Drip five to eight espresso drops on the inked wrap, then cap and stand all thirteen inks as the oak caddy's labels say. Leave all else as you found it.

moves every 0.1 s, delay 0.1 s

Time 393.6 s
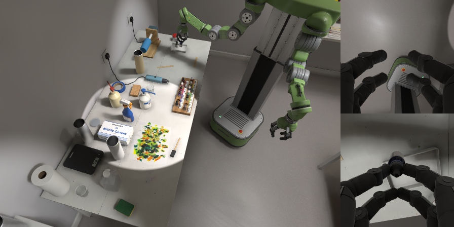C555 R536793666499600501408499539012t518486646i518513646m482506643r482494643e599746623 L660757403499600499408500539027t519522646i518478646m482478646r482522647e690712472

R494493443499476499500
R493493442499476500500
R493493442500476500500t500514494i500480491m500489495r500511495
R494492442500476500500
R494492442499476499500
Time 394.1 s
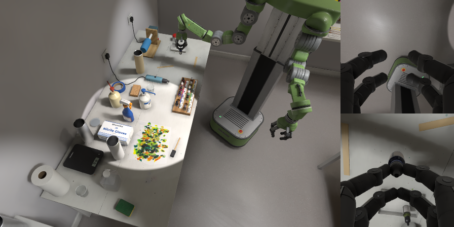C555 R532790636499600501400499497011t518486646i518513646m482506643r482494643e601748608 L660756403499600499408500539027t519522646i518478646m482478646r482522647e690712472

R494493442499476499500
R494495442499476500500
R494497442499476500500
R494498442499477500500t500513494i500481491m500490495r500510495
R494500441499477500500
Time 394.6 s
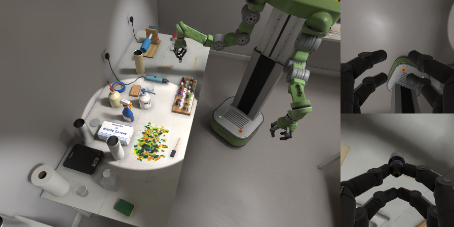C555 R528787605500600500411500455011t518486646i518513646m482505643r482494643e602747597 L660756403499600499408500539027t519522646i518478646m482478646r482522647e690712472

R494501441499476500500
R494502441499476500500
R495502441499477500500
R495502440499477500500
R495502440499476501500
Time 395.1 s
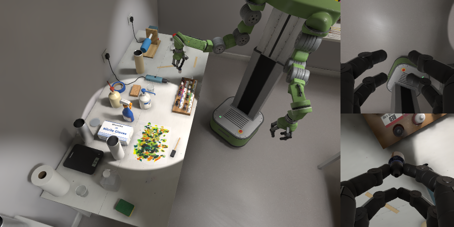C555 R524788574500600500438500422011t518486646i518513646m482505643r482494643e598746585 L660757403499600499408500539027t519522646i518478646m482478646r482522647e690712472

R496501440499476501500
R496501440499477501500
R496501440499477500500
R496502440499476500500
R497501444499478501500
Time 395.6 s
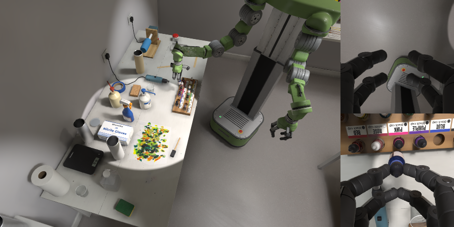C555 R522789541501600500476500403011t518486646i518513646m482505643r482494643e591741571 L660756403499600499408499539027t519522646i518478646m482478646r482522647e690712472

R497501449499480501500
R498500461499484501500
R499499476499490501500
R500499489499495501500
hold
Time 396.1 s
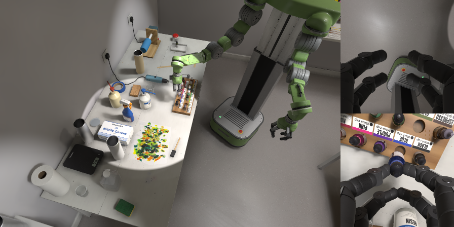C555 R520790518500600500509500400011t518486646i518513646m482505643r482494643e586734558 L660757402499600499408499539027t519522646i518478646m482478646r482522647e690712473

hold
hold
hold
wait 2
R500500502
hold
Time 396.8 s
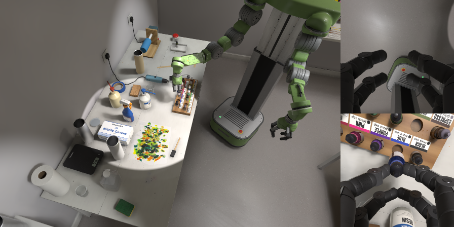C555 R520790517500600499510499401011t518486646i518513646m482505643r482494643e586734558 L660757403499600499408499539027t519522646i518478646m482478646r482522647e690712472

hold
hold
R501503501
R501509501
R501518500500500499500
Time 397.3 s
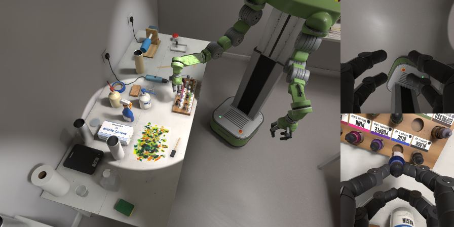C555 R520792517500600499510499401011t518486646i518513646m482505643r482494643e586734558 L660757403499600499408499539027t519522646i518478646m482478646r482522647e690712472

R501525500
R500529500
R500530500501500500500e496496496
R501526500e495495496
R501520500e496497497
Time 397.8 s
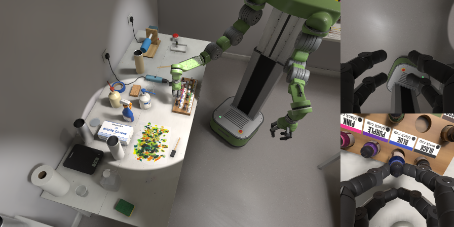C555 R519806516501600501510501401011t518486646i518513646m482505643r482494643e585735557 L660756403499600499408499539027t519522646i518478646m482478646r482522647e690711473

R502515501e497500498
R501509501
R501505501
hold
hold
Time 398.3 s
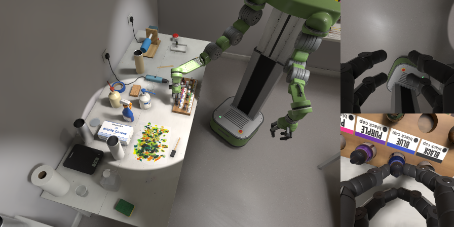C555 R519812516501600501510501400011t518486646i518513646m482505643r482494643e584735556 L660757403499600499408499539027t519522646i518478646m482478646r482522647e690712473

hold
R501500501
Rt500511495i500486494m500492496r500508496
Rt500504499i500495499m500497499r500503499
Rt500499500i500501500m500501500r500499500
Ri500501500m500501500r500499500
Rt500498500i500502500m500502500r500498500
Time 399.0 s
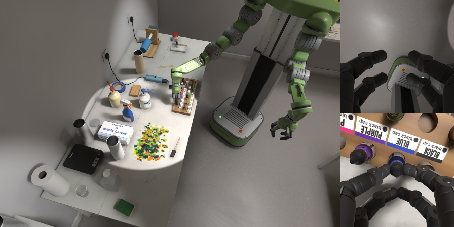C555 R519812516501600501510500401014t518485646i518514646m482506644r482493643e583734556 L660757403499600499408499539027t519522646i518478646m482478646r482522647e690712472

Rt500498500i500502500m500502500r500498500
Rt500494500i500506500m500508501r500492501
Rm500511502r500490502
Rm500511502r500490502
Rt500499500r500493502
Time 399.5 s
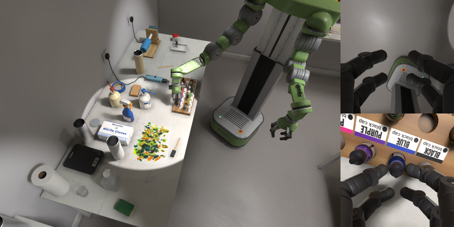C555 R519813516501600501510501401025t518479646i518520646m482513645r482486644e583735556 L660757403499600499408499539027t519522646i518478646m482478646r482522647e690712472

R502498502i500501500m500505501r500495501
R502495502r500497501
R501490501
R500481501
R501473504500501500500
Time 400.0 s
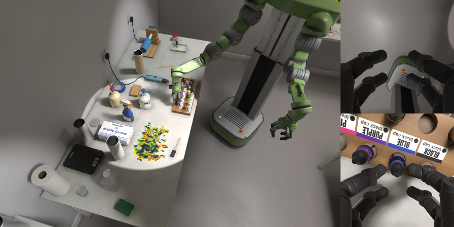C555 R520811516501600501510500401028t518478646i518522646m482521646r482479646e584735556 L660757403499600499408499539027t519522646i518478646m482478646r482522647e690712473

R502470514500503500500
R501470525500506500500
R501476540500510499500
R501482552500513499500
R501486559500514500500
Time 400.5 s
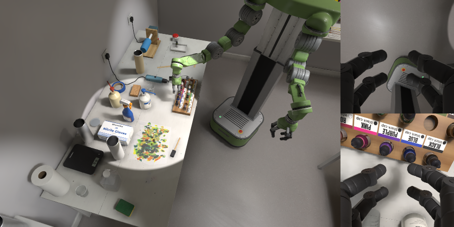C555 R520797526501600500502500400028t518478646i518522646m482522646r482479646e587737563 L660757402499600499408499539027t519522646i518478646m482478646r482522647e690712473

R501487561501515500500
R502487561501515499500
R502487562501515499500
R501487562501515500500
R502488562501516500500
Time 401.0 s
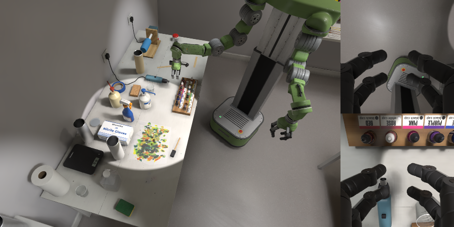C555 R520790556500600500476500403028t518478646i518522646m482522646r482479646e593742578 L660757403499600499408499539027t519522646i518478646m482478646r482522647e690712472

R502488561501516499500
R502487561501515499500
R502487561501515499500
R503487561500515500500
R503487560500515500500
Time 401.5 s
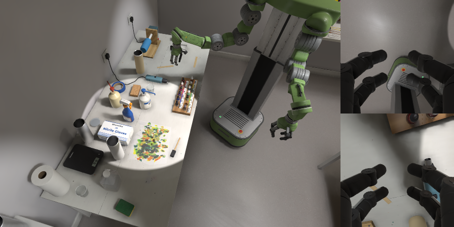C555 R521783588501600500450500413028t518478646i518522646m482522646r482479646e595741591 L660756403499600499408499539027t519522646i518478646m482478646r482522647e690712472

R503487560501515500500
R503487559501515500500
R503487559501515500500
R503486559501515500500
R503486559501514500500e493484525 Le499501499
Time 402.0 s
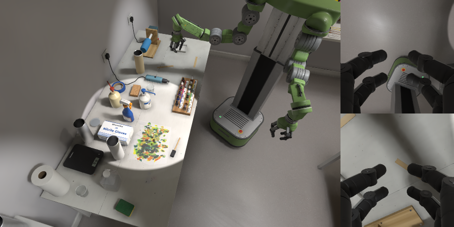C555 R522777619500600500428500430028t518478646i518522646m482522646r482479646e594737603 L660756403499600499408499539027t519522646i518478646m482478646r482522647e690712472

R504487559500514500500
R504487558500515500500
R504487559501515500500
R504486558501515500500
R504486558501515501500
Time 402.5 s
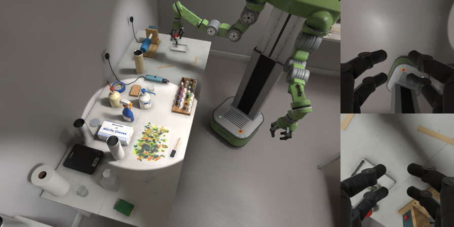C555 R523770650501600499412500452028t518478646i518522646m482522646r482479646e589729618 L660756403499600499408499539027t519522646i518478646m482478646r482522647e690712472

R504486557501515501500
R504486558501515500500
R504486557501514500500
R504487552501513501500
R504489544501512501500
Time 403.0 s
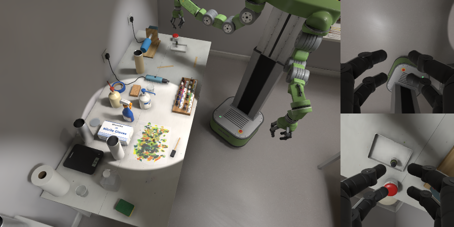C555 R525764680501600499403501477028t518478646i518522646m482522646r482479646e584718636 L660756403499600499408499539027t519522646i518478646m482478646r482522647e690712472

R503491531501508501500
R502494518501505501500
R501497507
hold
hold
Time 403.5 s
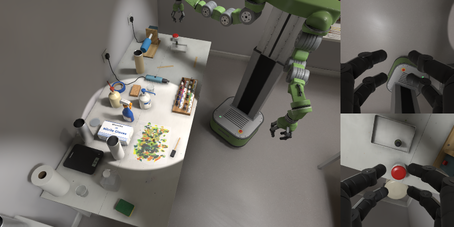C555 R526760695500600500400500490028t518478646i518522646m482522646r482479646e583709645 L660756403499600499408499539027t519522646i518478646m482478646r482522647e690712472

hold
hold
hold
hold
R503499499
hold
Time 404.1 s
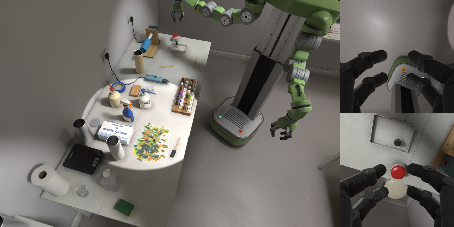C555 R525760695500600500400500490028t518478646i518522646m482522646r482479646e583709645 L660756403499600499408500539027t519522646i518478646m482478646r482522647e690712472

hold
R501499500
hold
R501500500e499499501 L502501500e499503499
R502505500e499504501 L502505500e499507499
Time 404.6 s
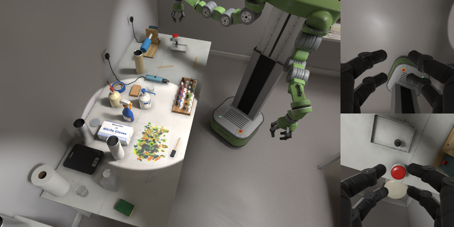C555 R526760695500600500400500490028t518478646i518522646m482522646r482479646e583710645 L660756403499600499408500539027t519522646i518478646m482478646r482522647e690712472

R502511500e499510500 L501512500e499512499
R502517499e500516500 L501518500e499516500
R501518499e500517500 L501519500e500517501
R501516500e500516500 L502517500e500516500
R502514500e499515501 L502515500e499515500
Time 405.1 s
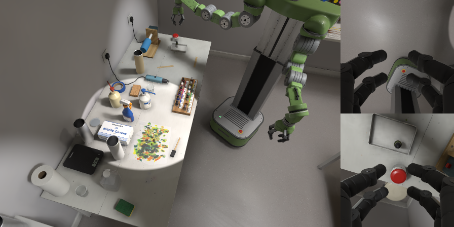C555 R526768695500600500401500490028t518478646i518522646m482522646r482479646e583715644 L660764403499600499408499539027t519522646i518478646m482478646r482522647e690718472

R502514500e500515500 L502515501e500515500
R502514500e499515501 L502514500e499515500
R502514500e499515500 L501515500e499516499
R502514500e499515500 L501515500e499516499
R501513500e499514500 L501515500e499515500
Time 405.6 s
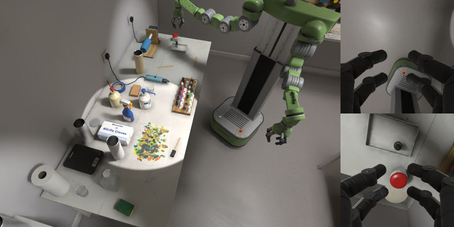C555 R526776695500600500400500490028t518478646i518522646m482522646r482479646e583724644 L660772403499600499408500539027t519522646i518478646m482478646r482522647e690727472

R501513500e499514500 L502514500e499514499
R501513500e499514500 L502514500e500514500
R502514500e500515500 L502514500e499515500
R502513500e499515501 L501514500e499515499
R502515499e499516501 L501515500e499516499
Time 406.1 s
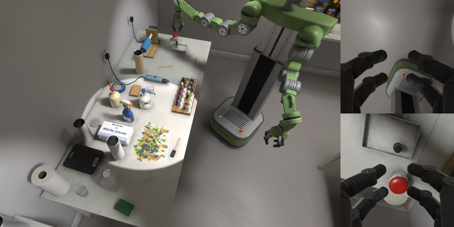C555 R526784695500600500400500490028t518478646i518522646m482522646r482479646e583731644 L660780403499600499408500539027t519522646i518478646m482478646r482522647e690735472

R501516500e500516500 L501517500e500516500
R501515500e499515501 L501516500e499515500
R502514500e499515501 L502515500e499515500
R502514500e499515500 L502514500e499515500
R502514500e499515500 L502515500e499515500
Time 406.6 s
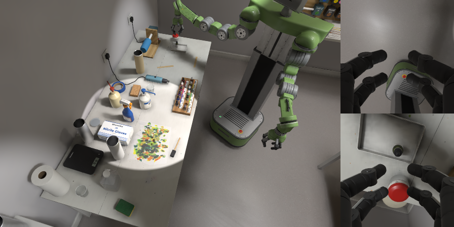C555 R526792695500600500400500490028t518478646i518522646m482522646r482479646e583740644 L660788403499600499408500539027t519522646i518478646m482478646r482522647e690743472

R501513499e499514501 L501514500e499514500
R501513499e499514500 L501514500e499514500
R501513500e499514501 L501513500e499514500
R502513500e499514501 L501514501e499515500
R502511500e499513501 L501512500e499513500
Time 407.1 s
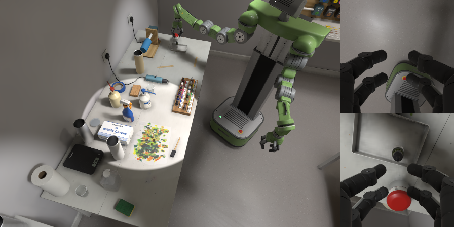C555 R526800695500600500400500490028t518478646i518522646m482522646r482479646e583747644 L660796403499600499408500539027t519522646i518478646m482478646r482522647e690750472

Re499509501 L501507500e499509499
Re499504501 Le499504499
hold
hold
hold
R501505499
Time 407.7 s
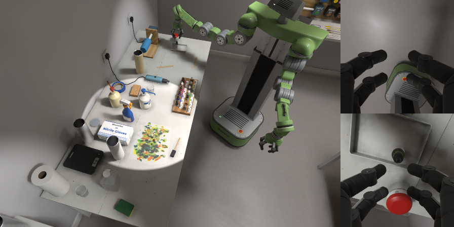C555 R526802695500600500400500490028t518478646i518522646m482522646r482479646e583751645 L660798403499600499408500539027t519522646i518478646m482478646r482522647e690754472

R500510498
R500517498
R500521499
R501520499
R501515500t500502500i500498500m500498500r500502500
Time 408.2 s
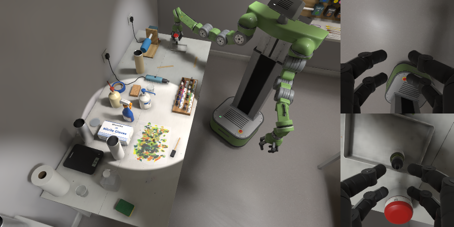C555 R525809694500600500400500490028t518478646i518522646m482522646r482479646e583755644 L660799403499600499408500539027t519522646i518478646m482478646r482522647e690754472

R501509500t500505500i500495500m500493500r500504500 L502500500
R502504500m500491500r500504500
Rt500505500i500495500m500496500r500505500
R502500500t500505500i500495500m500496500r500504500
R501500500499500500500i500495500r500505500
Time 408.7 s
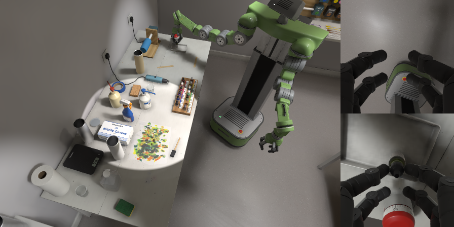C555 R525814694500600500400500490018t518483646i518517646m482515646r482483646e583757644 L660799403499600499408500539027t519522646i518478646m482478646r482522647e690754472

Rt500505498i500492497m500492497r500508497
Rt500516492i500476488m500477489r500522489
Rt500524487i500466479m500468481r500531481
Rt500521489i500470483m500478487r500521487
Rt500517493i500475489m500484492r500516493
